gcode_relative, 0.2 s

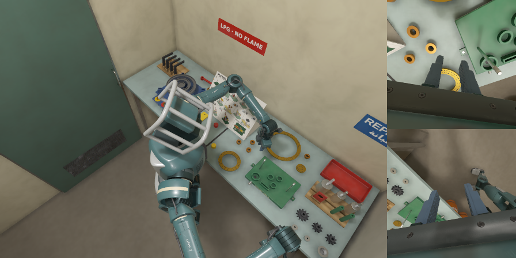R 415 -379 1173, 0 0 -100, -95 -33 0, 46. L 492 170 1002, 2 -1 -100, 11 -99 1, 30. Base. Camera 134 -486 2153, -3 56 -83, 100 4 -2

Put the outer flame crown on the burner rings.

T2 G91 G1 X12.7 Y6.6 Z-12.5 A0.0 B0.0 C-9.3 S32.8
